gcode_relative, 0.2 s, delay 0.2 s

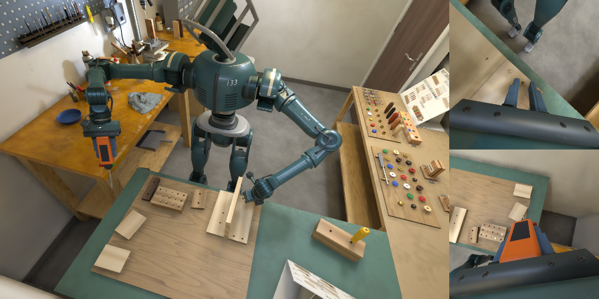R 494 -314 344, 44 13 -89, 43 -90 8, 42. L 349 248 52, -28 -15 -95, -49 87 1, 20. Base. Camera 908 212 978, -66 -13 -74, -25 97 5

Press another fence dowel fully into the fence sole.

T1 G91 G1 X0.0 Y0.0 Z0.0 A0.0 B0.0 C0.0 S31.8
T2 G91 G1 X-4.2 Y5.0 Z-1.9 A3.5 B-5.6 C-0.2 S20.2
